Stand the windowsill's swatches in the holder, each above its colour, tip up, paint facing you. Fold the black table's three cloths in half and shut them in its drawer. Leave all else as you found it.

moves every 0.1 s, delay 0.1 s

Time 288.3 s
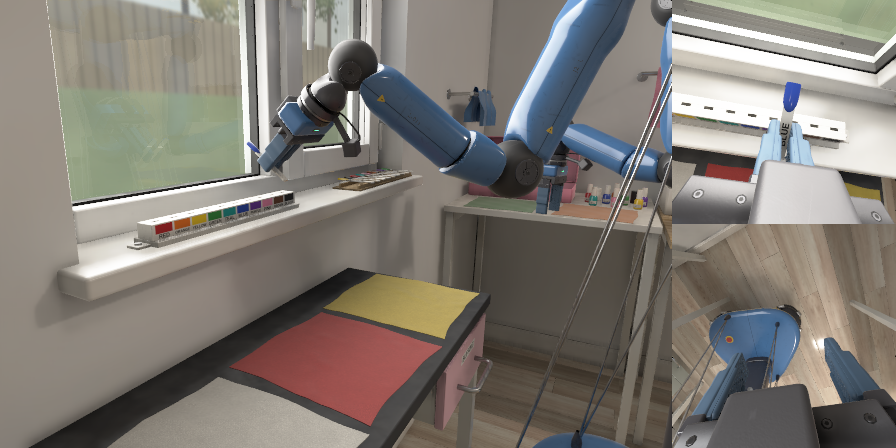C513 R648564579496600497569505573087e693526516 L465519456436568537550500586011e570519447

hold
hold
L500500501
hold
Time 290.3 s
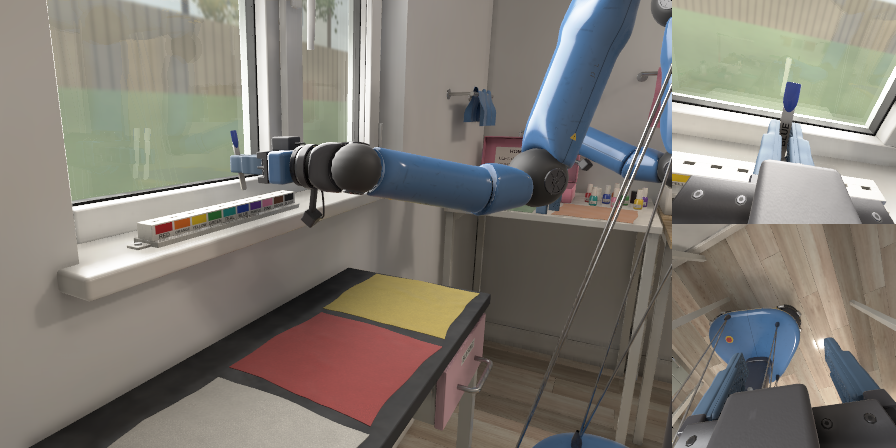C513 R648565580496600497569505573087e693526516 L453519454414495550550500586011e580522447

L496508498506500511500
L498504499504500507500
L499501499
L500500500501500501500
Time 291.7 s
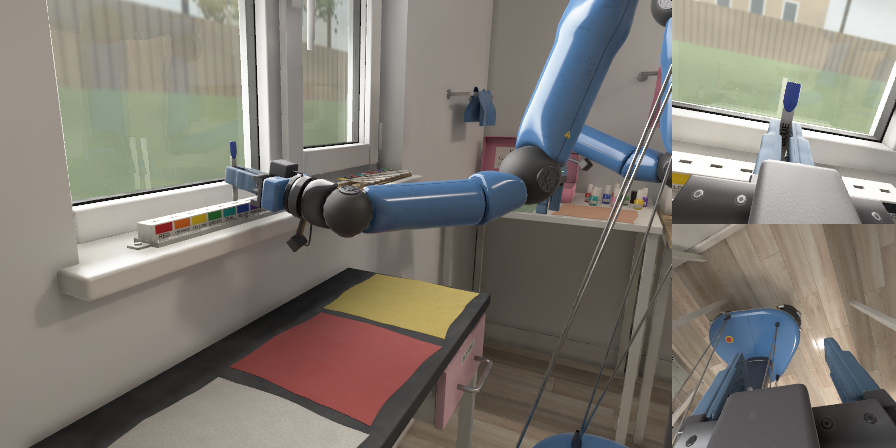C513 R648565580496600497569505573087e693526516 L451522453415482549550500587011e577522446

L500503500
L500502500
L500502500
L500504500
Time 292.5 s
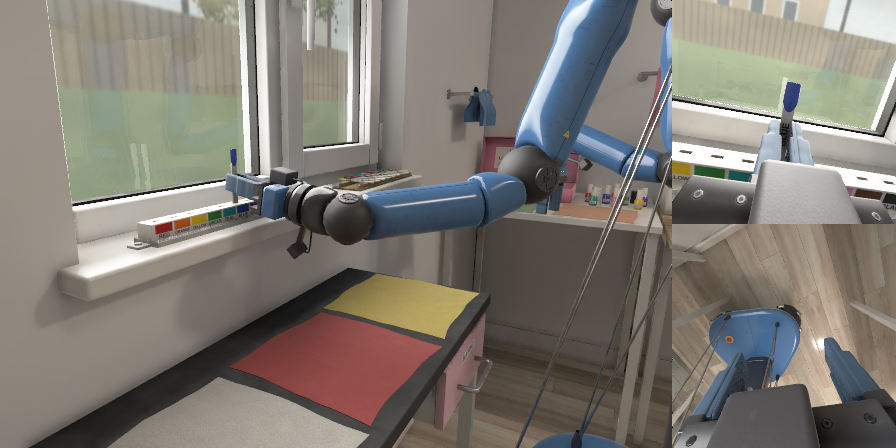C513 R648565580496600497569505573087e693526516 L451526453415482549550500587011e577521446

L500505500
L500505500
L500504500
L500505500
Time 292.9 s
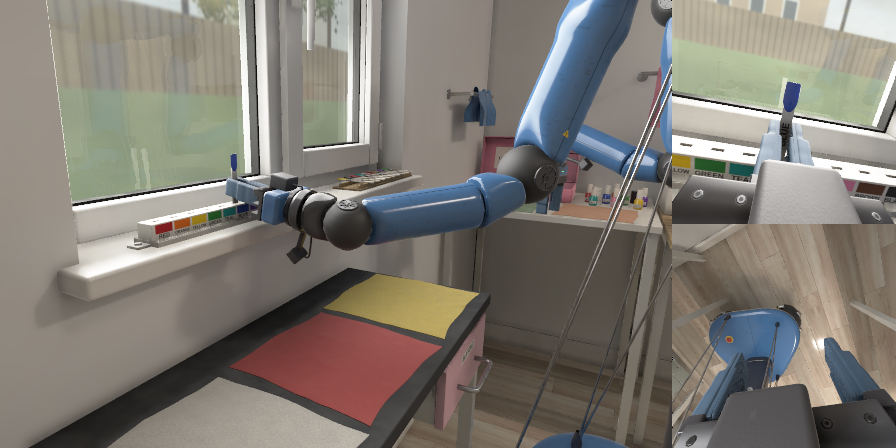C513 R648565580496600497569505573087e693526516 L451528453415482549550500587011e576521446

L500505500
L500504500
L500503500
hold
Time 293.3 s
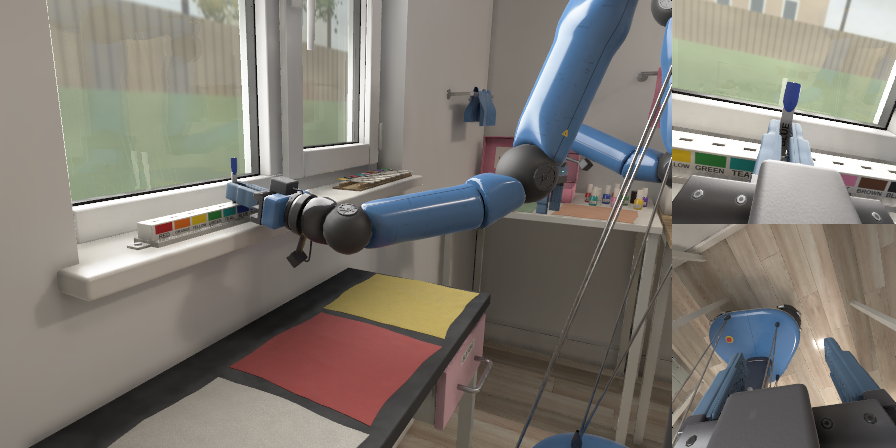C513 R648565580496600497569505573087e693526516 L451529453415481549550500587011e576521445

hold
L499501500500500500500
hold
hold
hold
L499501500500500500512
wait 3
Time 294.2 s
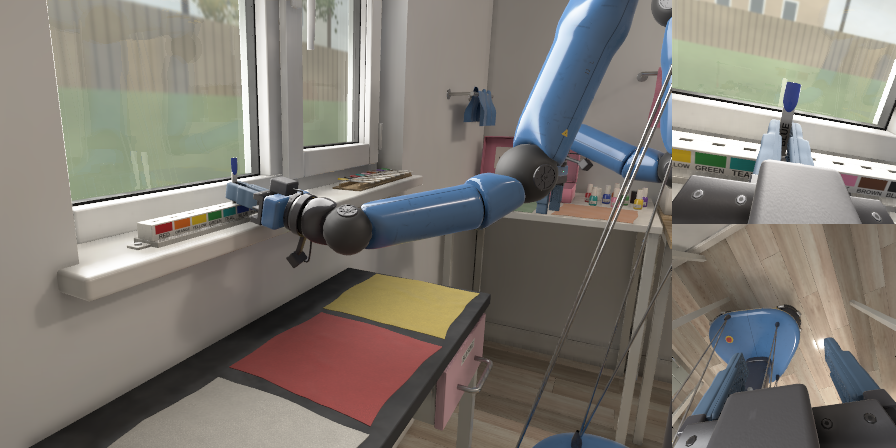C513 R648565580496600497569505573087e693526516 L451529453415481549550500586013e576521445

hold
hold
hold
hold
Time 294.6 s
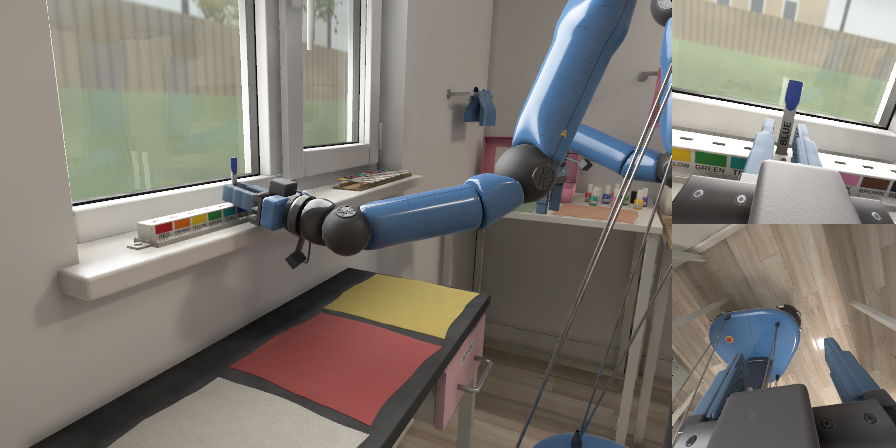C513 R648565580496600497569505573087e693526516 L451529453415481549550500586023e576521445

hold
hold
L507499497499500499500
L514497493498500498500
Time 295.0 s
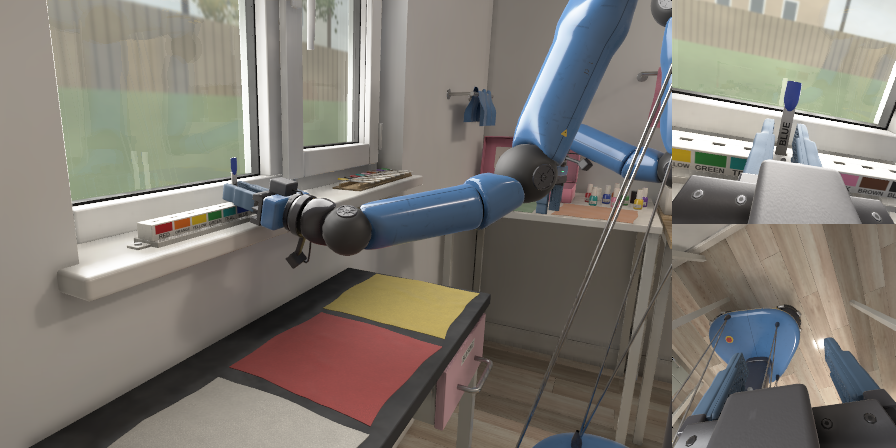C513 R648565580496600497569505573087e693526516 L451529453415481549550500586023e577521445

L519495491498499497500
L521493493498499497500
L520495504497500494500
L517497516495501491500
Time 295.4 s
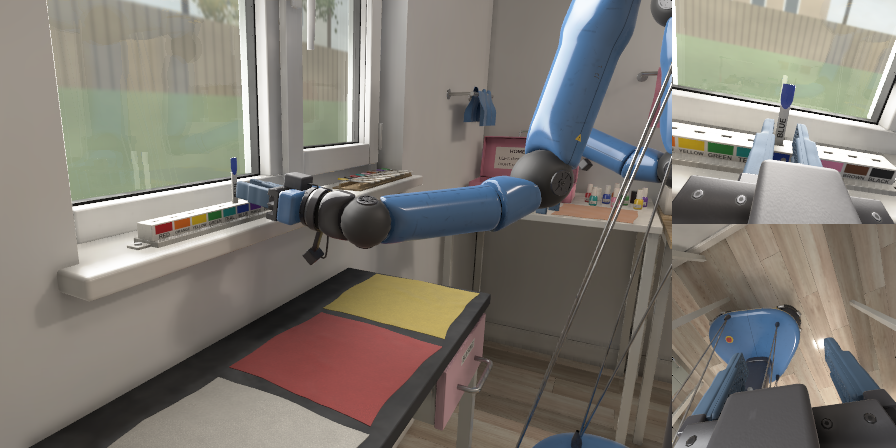C513 R648564579496600497569505573087e693526516 L460527450414488549549500587023e587524448

L517499527494500489500
L519499535493500487500
L521499538492500486500
L522499539491500486500
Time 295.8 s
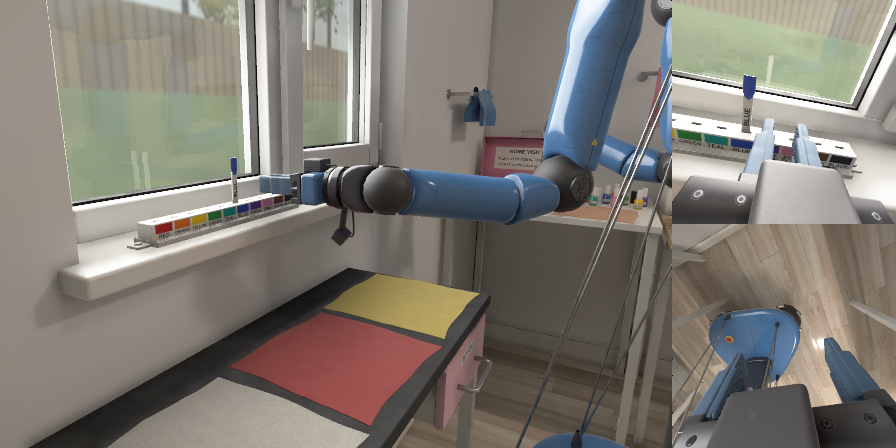C513 R648565580496600497569505573087e693526516 L468527463414509550550500587023e598526452

L523500538491500485500
L523500538491501485500
L522500538492501485500
L522500538492500484500
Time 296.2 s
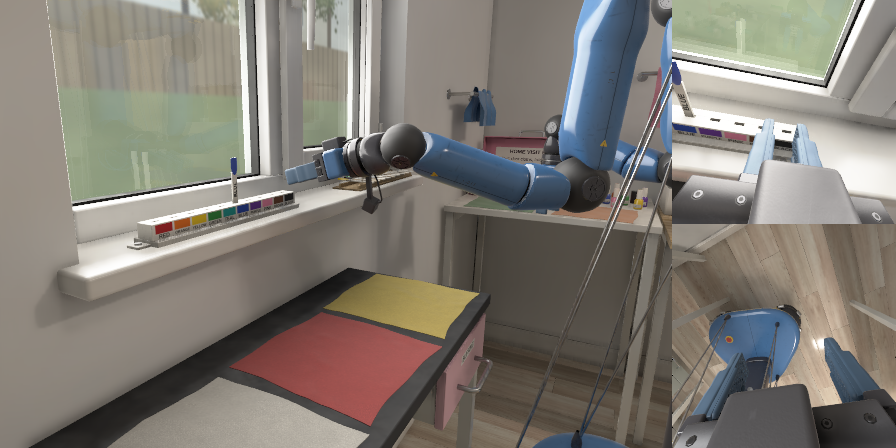C513 R648565580496600497569505573087e693526516 L478526480419534547550501586023e603527454

L523499537491500485500
L523499537491500485500
L524499537491500485500
L524498537491500485500
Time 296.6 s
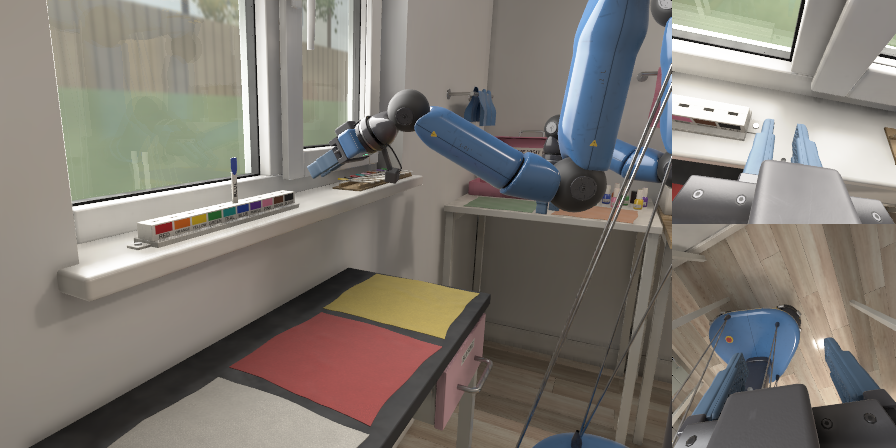C513 R648565580496600497569505573087e693526516 L488526497429558540550500587023e599526456

L524499538492500485500
L523499538492500484500
L524499537491500484500
L524498538491501485500
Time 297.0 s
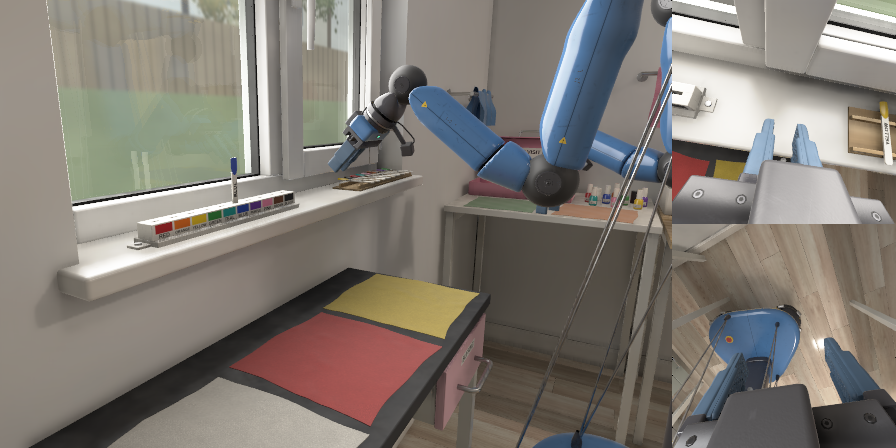C513 R648564579496600497569505573087e693526516 L499525514445577531549500587023e588524465

L522500539492501485500
L519504540492500485500
L514509542492500486500
L509512542493501487500
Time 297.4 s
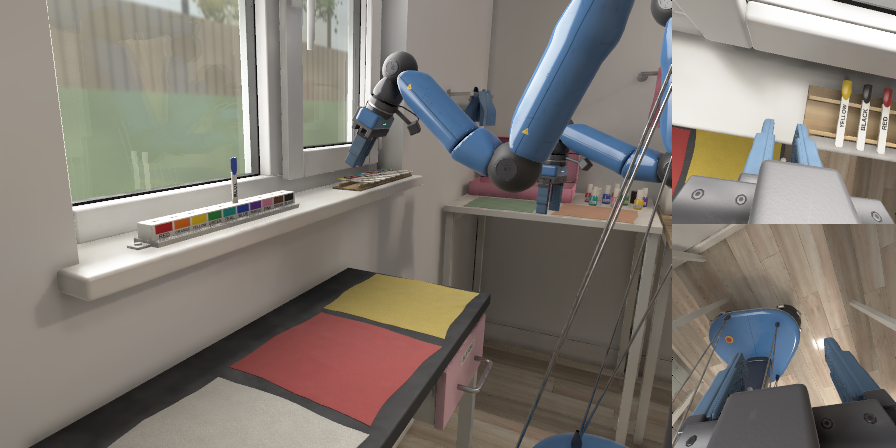C513 R648565580496600497569505573087e693526516 L508526531464591520549501587023e578518479

L506512538494501488500
L505510531495500490500
L504509522496500493500
L502508515498500495500
